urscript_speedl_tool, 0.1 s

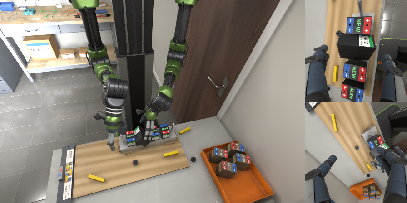R -129 622 364, 0 100 0, 19 0 98, 97, tips 0 -57 145, 12 56 147, -12 56 147. L -14 756 492, -28 90 -33, -27 25 93, 126, tips 0 76 146, 12 -74 147, -12 -74 147. Base. Camera 901, 3 73 68, 100 -4 0

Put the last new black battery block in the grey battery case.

speedl(in_tool([-0.003, 0.001, -0.001, 0.00, 0.00, 0.00]), a=5) # right
rq_move(60) # right
set_thumb([0.000, 0.000, 0.000]) # right
set_index([0.000, 0.000, 0.000]) # right
set_middle([0.000, 0.000, 0.000]) # right
speedl(in_tool([0.000, -0.006, 0.060, 0.04, 0.00, 0.01]), a=5) # left
rq_move(5) # left
set_thumb([0.000, -0.025, 0.000]) # left
set_index([0.000, 0.025, 0.000]) # left
set_middle([0.000, 0.025, 0.000]) # left
set_base([0.000, 0.000, 0.00])
